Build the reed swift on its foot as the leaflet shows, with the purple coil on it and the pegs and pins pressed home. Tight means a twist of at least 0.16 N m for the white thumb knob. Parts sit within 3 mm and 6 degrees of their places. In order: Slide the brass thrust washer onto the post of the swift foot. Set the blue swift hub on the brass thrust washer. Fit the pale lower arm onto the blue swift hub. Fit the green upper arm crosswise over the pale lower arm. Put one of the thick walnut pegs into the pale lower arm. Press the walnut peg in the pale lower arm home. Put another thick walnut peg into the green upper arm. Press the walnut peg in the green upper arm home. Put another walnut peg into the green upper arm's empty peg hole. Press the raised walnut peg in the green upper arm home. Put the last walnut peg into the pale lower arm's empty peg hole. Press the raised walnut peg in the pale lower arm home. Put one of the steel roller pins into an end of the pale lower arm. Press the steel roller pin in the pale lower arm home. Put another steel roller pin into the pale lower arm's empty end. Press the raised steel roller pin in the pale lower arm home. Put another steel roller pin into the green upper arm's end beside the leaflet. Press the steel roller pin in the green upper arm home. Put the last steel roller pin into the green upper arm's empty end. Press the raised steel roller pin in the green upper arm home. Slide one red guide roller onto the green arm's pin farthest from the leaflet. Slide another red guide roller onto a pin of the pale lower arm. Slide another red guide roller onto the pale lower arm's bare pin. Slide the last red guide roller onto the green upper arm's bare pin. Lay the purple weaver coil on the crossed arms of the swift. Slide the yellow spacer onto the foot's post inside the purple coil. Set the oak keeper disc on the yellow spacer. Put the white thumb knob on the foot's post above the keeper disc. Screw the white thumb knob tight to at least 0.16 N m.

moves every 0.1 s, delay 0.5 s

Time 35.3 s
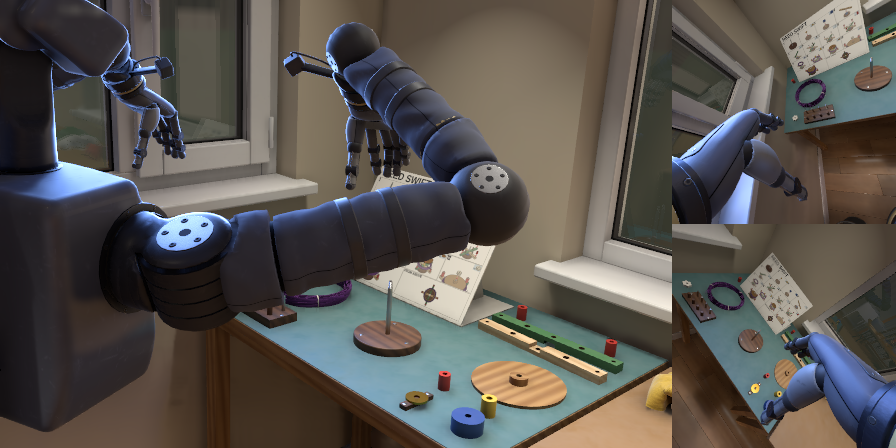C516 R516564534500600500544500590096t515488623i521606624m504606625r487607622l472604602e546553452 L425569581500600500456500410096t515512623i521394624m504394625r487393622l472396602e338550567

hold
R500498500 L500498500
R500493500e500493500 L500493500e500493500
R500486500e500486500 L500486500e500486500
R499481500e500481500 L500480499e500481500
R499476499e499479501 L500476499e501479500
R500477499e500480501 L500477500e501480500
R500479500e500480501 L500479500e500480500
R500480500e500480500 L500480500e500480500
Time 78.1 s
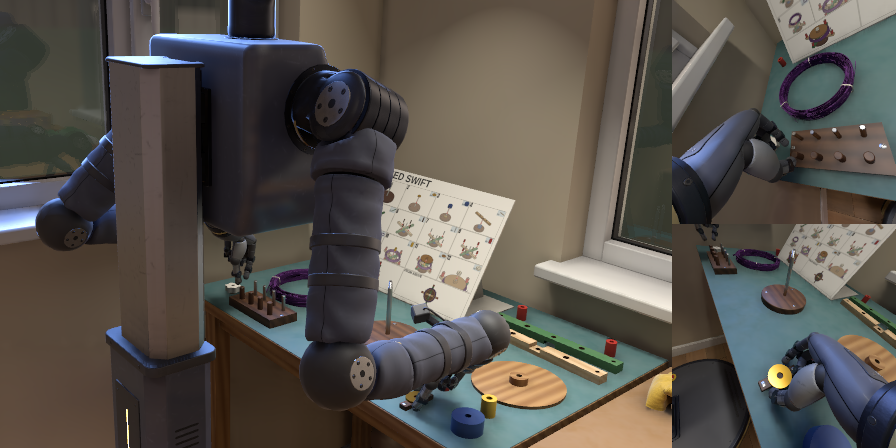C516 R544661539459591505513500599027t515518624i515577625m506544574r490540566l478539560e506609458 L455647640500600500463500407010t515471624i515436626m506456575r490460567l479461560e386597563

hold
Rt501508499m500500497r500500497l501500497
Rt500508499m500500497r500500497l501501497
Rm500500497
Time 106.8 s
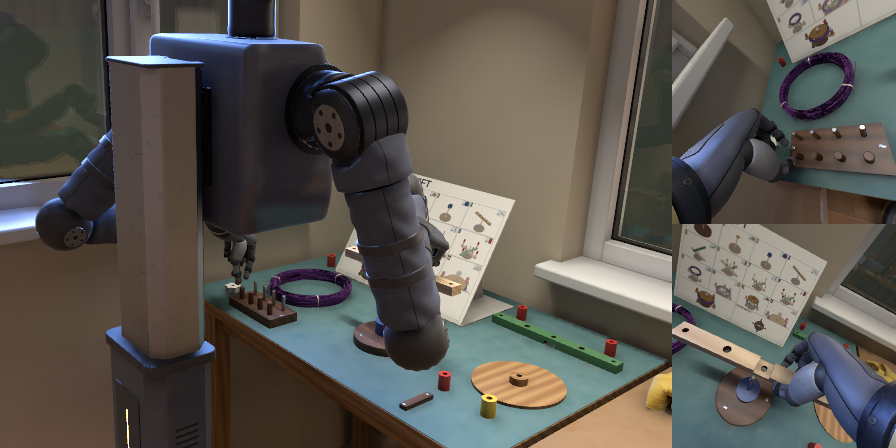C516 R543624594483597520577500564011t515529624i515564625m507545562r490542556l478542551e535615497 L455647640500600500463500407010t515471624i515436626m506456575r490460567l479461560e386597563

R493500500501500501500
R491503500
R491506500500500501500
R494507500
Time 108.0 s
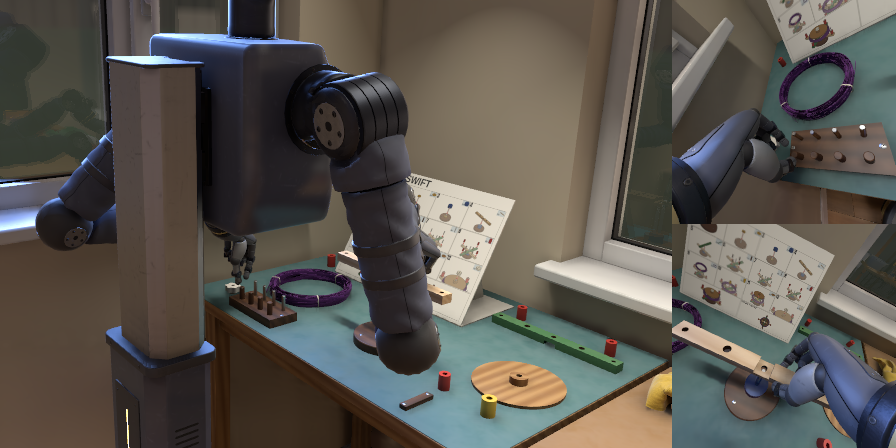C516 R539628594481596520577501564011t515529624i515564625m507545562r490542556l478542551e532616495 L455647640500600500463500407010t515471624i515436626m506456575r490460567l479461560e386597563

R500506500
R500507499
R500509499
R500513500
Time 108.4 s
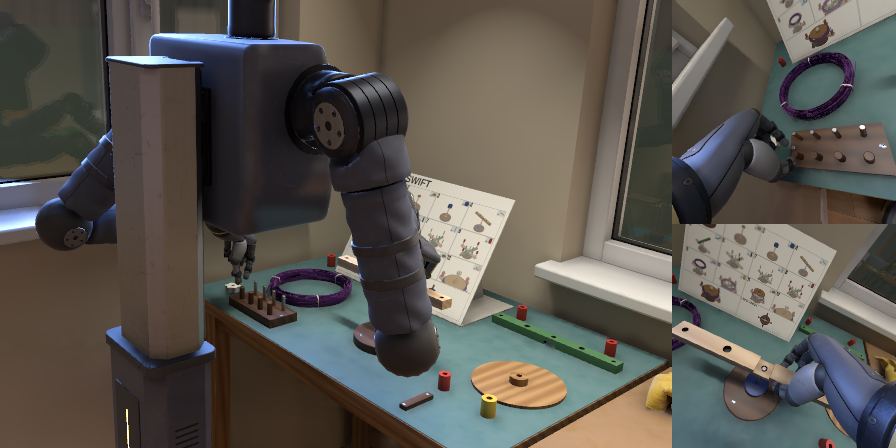C516 R539631594481596520577502564011t515529624i515564625m507545562r490542556l478542551e532616494 L455647640500600500463500407010t515471624i515436626m506456575r490460567l479461560e386597563

R500517500
R500519500
R500520500
R500520500
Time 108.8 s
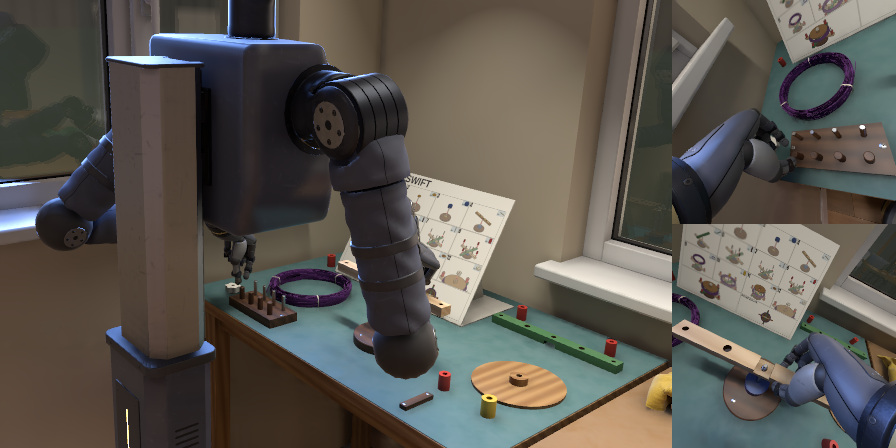C516 R539634594481596520577501564011t515529624i515564625m507545562r490542556l478542551e531616493 L455647640500600500463500407010t515471624i515436626m506456575r490460567l479461560e386597563

R500518500e500500495
R499514500e501500496
R500509500
R500505500
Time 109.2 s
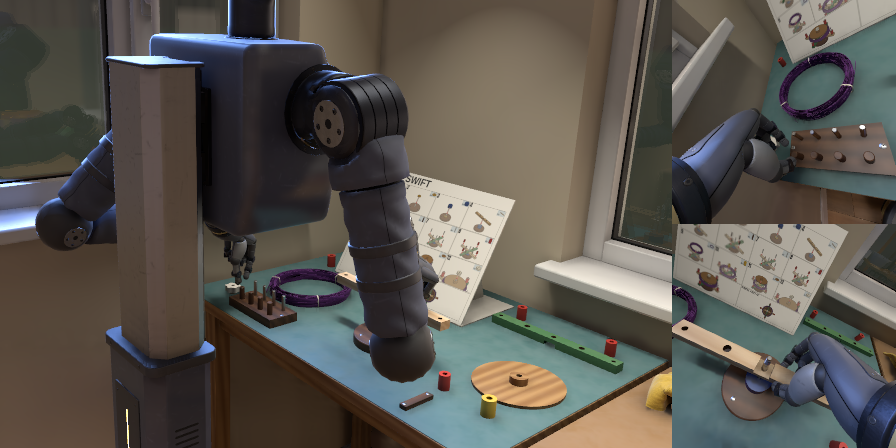C516 R539642594481596520577502564011t515529624i515564625m507545562r490542556l478542551e530616490 L455647640500600500463500407010t515471624i515436626m506456575r490460567l479461560e386597563

hold
hold
hold
hold
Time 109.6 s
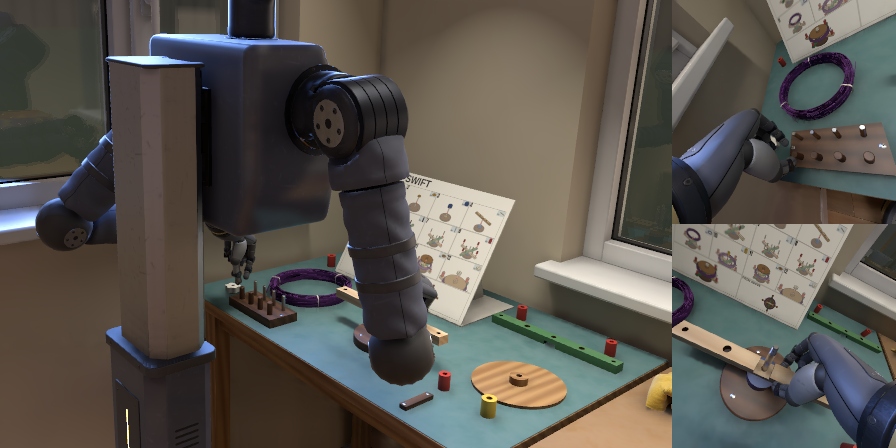C516 R539649594481596520577501564011t515529624i515564625m507545562r490542556l478542551e529616488 L455647640500600500463500407010t515471624i515436626m506456575r490460567l479461560e386597563

hold
hold
Rt501511497i502490497
Rt500499500i500499500
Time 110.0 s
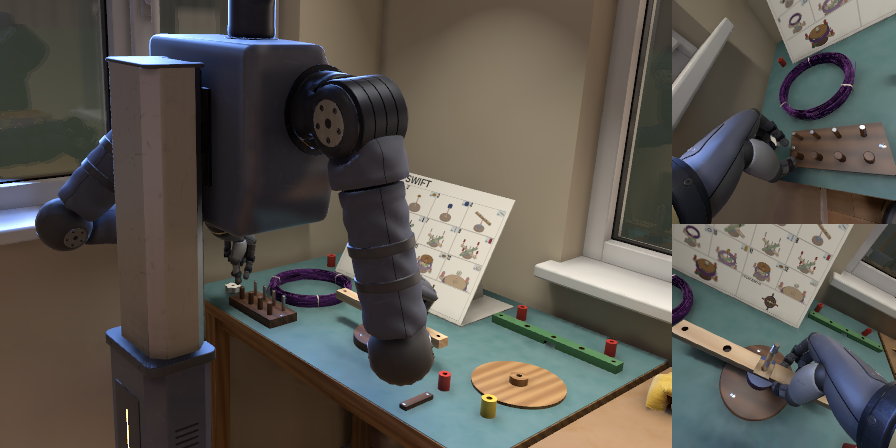C516 R539650594481596520577501564011t515529624i515564625m507545562r490542556l478542551e529616488 L455647640500600500463500407010t515471624i515436626m506456575r490460567l479461560e386597563

Rt500498500i500501500
Rt500497500i500503500
Rt500497500i500504500
Rt500493500i500508500m500499503r500499502l500499501
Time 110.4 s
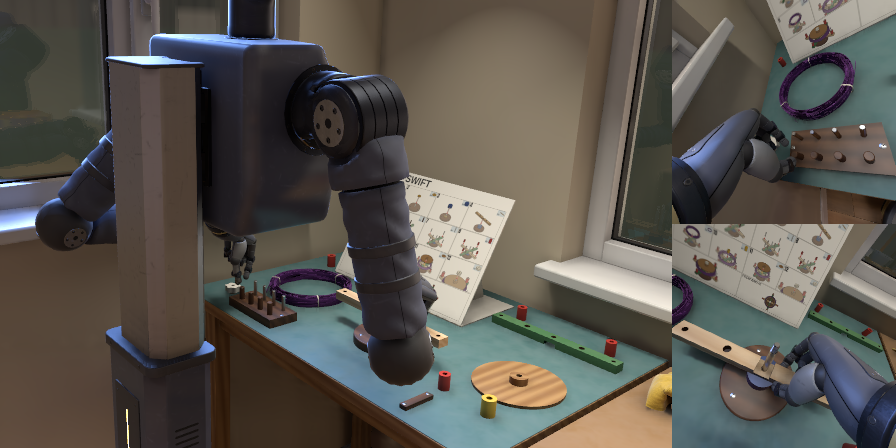C516 R539650594481596520577501564011t515529624i515564625m507545562r490542556l478542551e529616488 L455647640500600500463500407010t515471624i515436626m506456575r490460567l479461560e386597563

Rt500493500i500508500m500499506r500497503l501497503
Rr500499506l500499504
Rm499500506r500499504l500499503
Rm499500506r500500503l501499505
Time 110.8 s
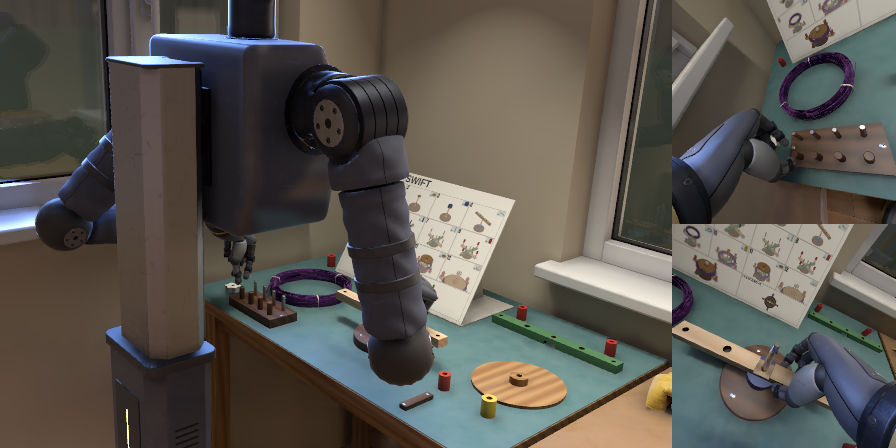C516 R539650594481596520577501564015t515525624i515566625m507545562r490542556l478542551e529616488 L455647640500600500463500407010t515471624i515436626m506456575r490460567l479461560e386597563

Rr500500502
Rm500500503r500500502l501500504
Rr500500502l500500502
Rr500500502
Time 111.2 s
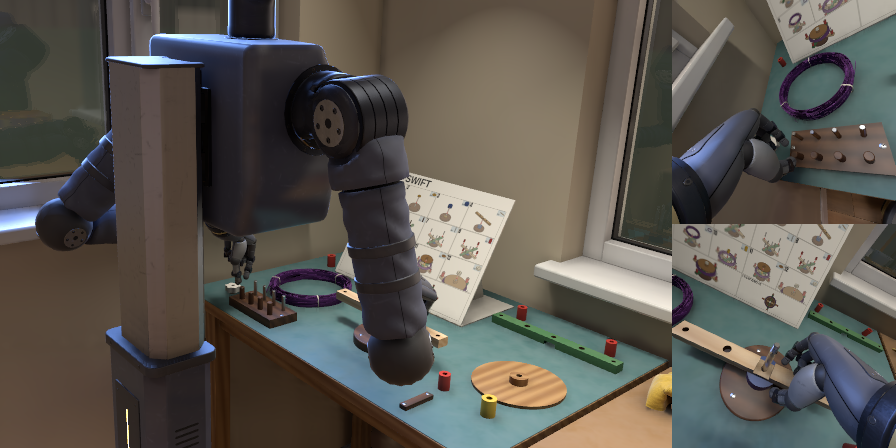C516 R539650594481596520577501564026t515519624i515575625m507544568r490540561l478540554e529616488 L455647640500600500463500407010t515471624i515436626m506456575r490460567l479461560e386597563

R500497500r500500502
R500492500
R503486500
R508481500
R519482500
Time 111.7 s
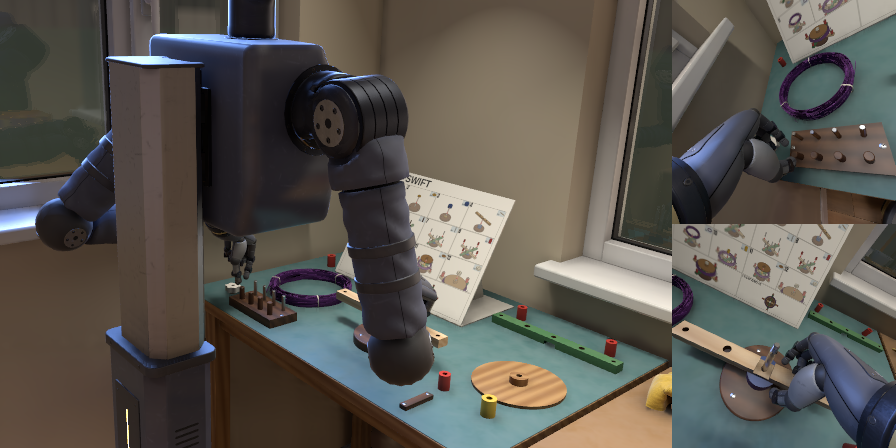C516 R539650594481596520577501564026t515518624i515575625m506544574r490540564l479539559e529616488 L455647640500600500463500407010t515471624i515436626m506456575r490460567l479461560e386597563

R534488501499500499500
R545494501
R551498501499500499500
R552501500499500498500
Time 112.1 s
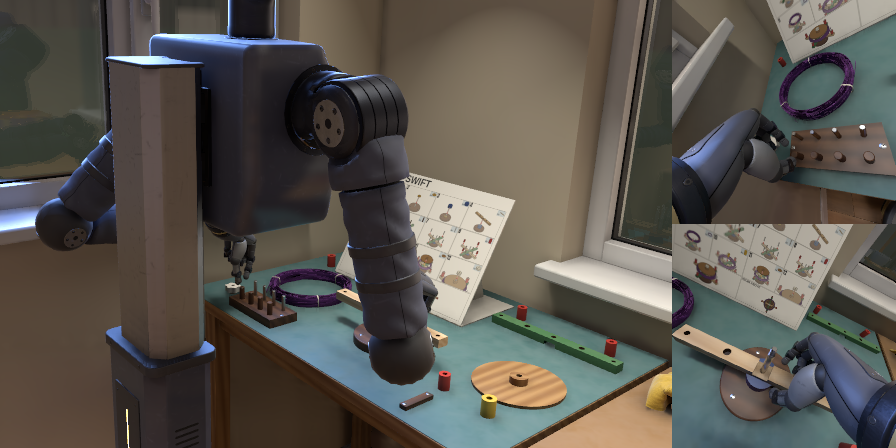C516 R539647594481596520577501564026t515518624i515575625m506544574r490540566l479539559e530616489 L455647640500600500463500407010t515471624i515436626m506456575r490460567l479461560e386597563

R551502501499500498500e528488503
R551503501
R552503500499500499500
R551505500499500498500
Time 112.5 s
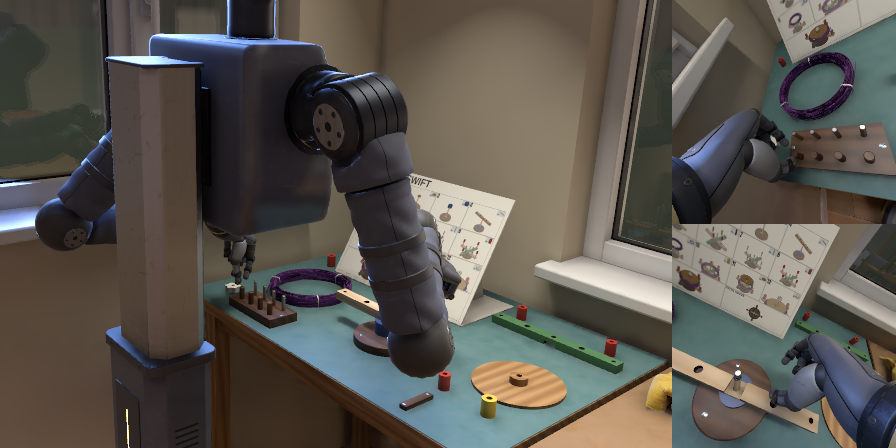C516 R553641595482597519577501564026t515518624i515575625m506544574r490540566l479539559e538614491 L455647640500600500463500407010t515471624i515436626m506456575r490460567l479461560e386597563

R551505501499500498500
R550506501
R550507501499501499500
R550509501499501498500
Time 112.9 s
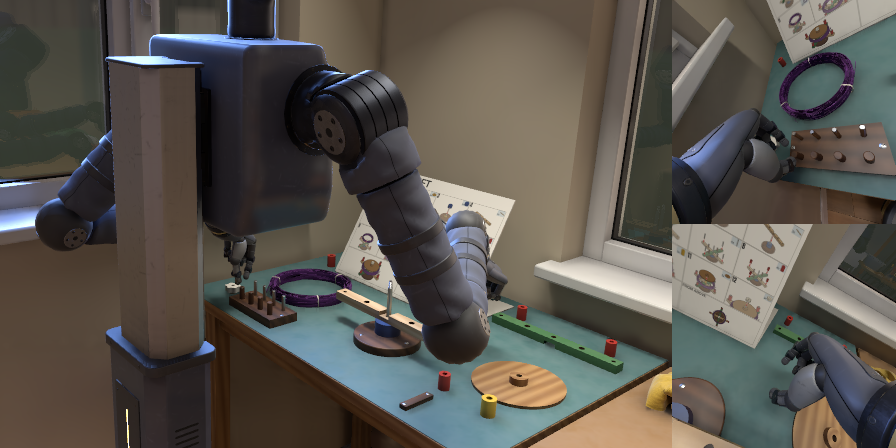C516 R576641596484597518577501564026t515518624i515575625m506544574r490540566l479539559e550609493 L455647640500600500463500407010t515471624i515436626m506456575r490460567l479461560e386597563

R548509501499500498500
R542511501499500498500
R533513501
R521514500
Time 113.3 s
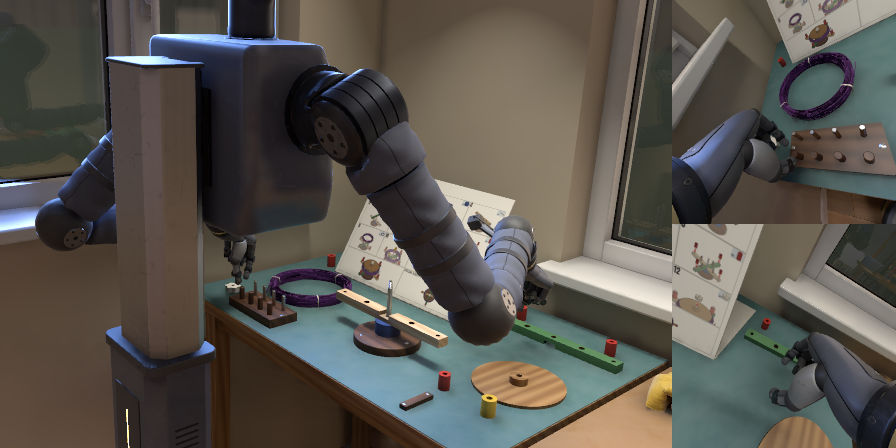C516 R599644596486598516576501565026t515518624i515575625m506544574r490540566l479539559e559603497 L455647640500600500463500407010t515471624i515436626m506456575r490460567l479461560e386597563

R509514500
R502511500
hold
hold
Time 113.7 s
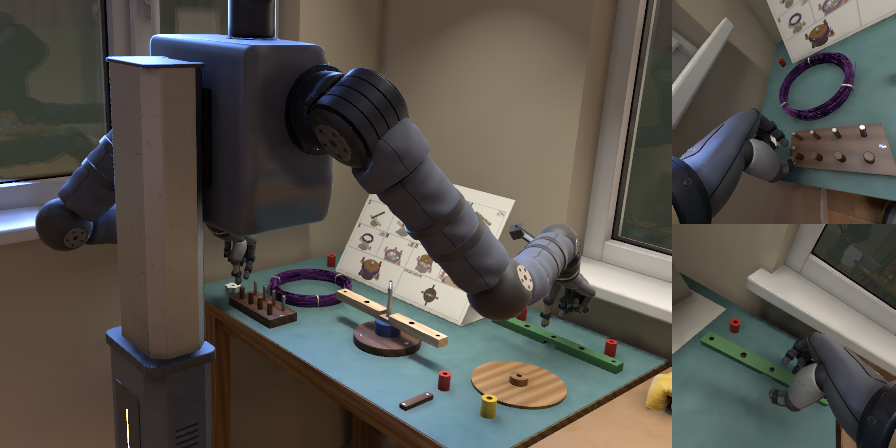C516 R620648597488598514577500564026t515518624i515575625m506544574r490540566l479539559e566597506 L455647640500600500463500407010t515471624i515436626m506456575r490460567l479461560e386597563

hold
R500500499
hold
hold
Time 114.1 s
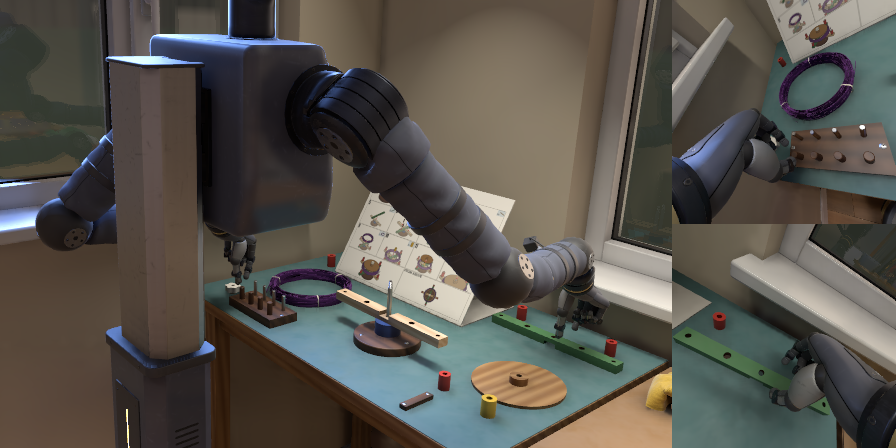C516 R626654598488598514577500564026t515518624i515575625m506544574r490540566l479539559e567595511 L455647640500600500463500407010t515471624i515436626m506456575r490460567l479461560e386597563

hold
R500503500499500500500
R500507499
R500511499
R501514499
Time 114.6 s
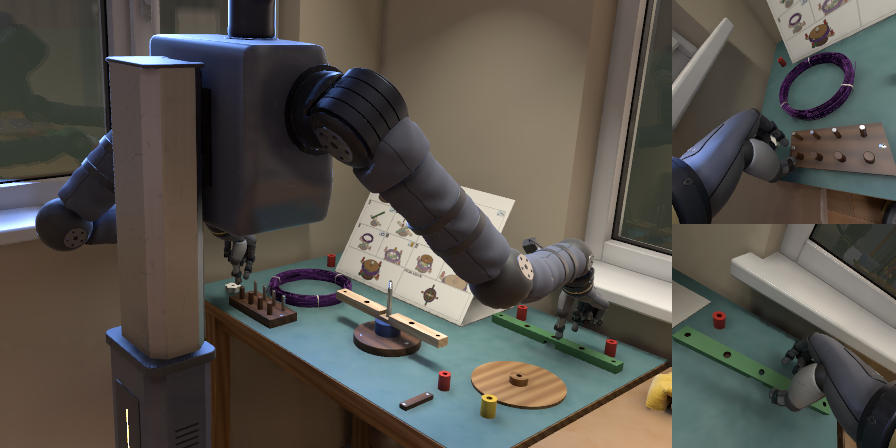C516 R626654597489598514577500564026t515518624i515575625m506544574r490540566l479539559e567595510 L455647640500600500463500407010t515471624i515436626m506456575r490460567l479461560e386597563

R501513499
R500509500499500499500
R499505500
hold
hold
